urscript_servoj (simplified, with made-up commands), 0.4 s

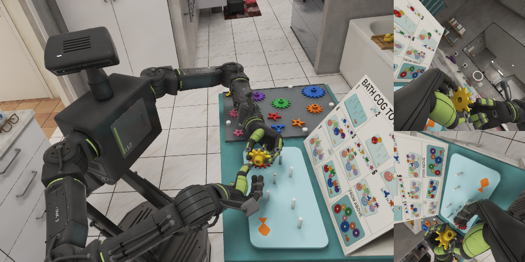R joints 83 45 -64 92 114 -63 123, 533 -57 195, -1 100 -1, 34 0 -94, 33, tips 15 23 124, 24 71 125, 6 71 125, -10 40 66, -21 39 59. L joints 76 47 -79 108 2 -7 165, 532 -5 197, 0 -100 0, -100 0 -8, 21, tips 15 -21 124, 15 -68 125, 6 -45 63, -10 -42 56, -22 -42 51. Torso joints 300. Base. Camera 685 -500 738, -43 64 -64, 88 46 -12
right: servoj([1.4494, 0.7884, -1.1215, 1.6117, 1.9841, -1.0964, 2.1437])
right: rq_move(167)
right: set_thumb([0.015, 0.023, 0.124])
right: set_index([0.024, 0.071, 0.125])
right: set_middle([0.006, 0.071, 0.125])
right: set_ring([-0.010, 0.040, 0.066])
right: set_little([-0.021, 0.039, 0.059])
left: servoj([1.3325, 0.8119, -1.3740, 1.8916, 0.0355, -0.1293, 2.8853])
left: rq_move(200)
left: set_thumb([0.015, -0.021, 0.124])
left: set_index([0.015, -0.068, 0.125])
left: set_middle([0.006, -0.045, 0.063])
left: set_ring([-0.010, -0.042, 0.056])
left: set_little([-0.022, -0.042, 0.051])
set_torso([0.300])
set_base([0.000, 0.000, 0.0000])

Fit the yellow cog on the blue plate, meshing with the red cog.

right: servoj([1.4379, 0.7135, -1.1077, 1.5604, 2.0108, -1.1006, 2.0974])
right: rq_move(156)
right: set_thumb([0.015, 0.021, 0.124])
right: set_index([0.024, 0.073, 0.125])
right: set_middle([0.006, 0.073, 0.125])
right: set_ring([-0.011, 0.040, 0.066])
left: servoj([1.3338, 0.8122, -1.3751, 1.8925, 0.0365, -0.1301, 2.8858])
left: rq_move(240)
left: set_thumb([0.016, -0.035, 0.121])
left: set_index([0.016, -0.056, 0.122])
left: set_ring([-0.011, -0.042, 0.056])
left: set_little([-0.021, -0.042, 0.051])
